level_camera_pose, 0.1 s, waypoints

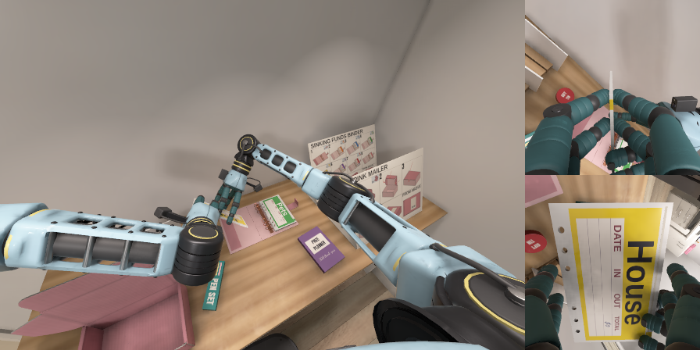R -128 454 324, -41 63 -66, 32 -58 -75, 112, tips 19 -66 131, 19 66 131, -19 66 131, -19 -66 131. L -167 397 287, -31 56 77, 45 -62 64, 0, tips 18 6 131, 19 -9 131, -19 -7 131, -19 7 130. Base. Camera 1484, 0 68 73, 100 0 0
R468614331459563434532442425112t500500500i500500500m500500500r500500500 L458599322469556577545438564000t500500500i500500500m500500500r500500500 B500500500

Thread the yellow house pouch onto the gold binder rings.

Rt500503500i500497500m500497500r500503500 Lt500488494i500518491m500519490r500483491
